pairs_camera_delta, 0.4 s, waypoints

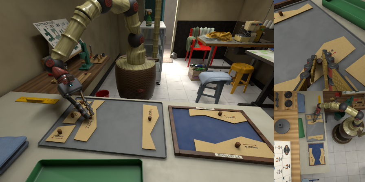R -229 107 619, 57 82 1, -61 44 -66, 14. Camera 470, -1 -84 -55

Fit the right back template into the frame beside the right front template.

position x=+9 y=-36 z=-26 rotation rx=+0.1 ry=+1.4 rz=+0.8 grip=-14
